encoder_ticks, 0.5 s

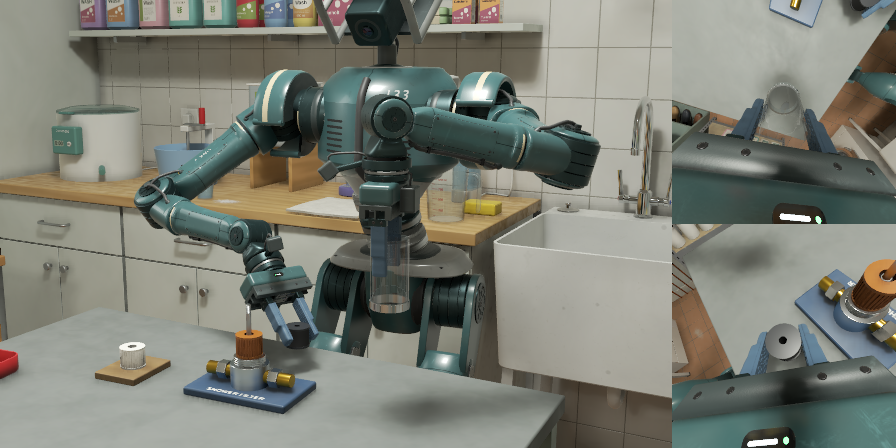R joints 47 38 -79 113 -138 41 14, 419 14 63, 34 66 -67, 89 -45 1, 41. L joints 82 40 -71 90 -97 104 145, 507 209 227, -1 1 -100, -99 -12 0, 56. Torso joints 441. Base. Camera 1613 688 528, -87 -44 -20, -45 89 0
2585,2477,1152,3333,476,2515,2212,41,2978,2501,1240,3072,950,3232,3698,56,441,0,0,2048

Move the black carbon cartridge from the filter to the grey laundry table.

2563,2463,1112,3255,485,2432,2153,36,2977,2501,1240,3071,949,3231,3698,46,442,0,0,2048
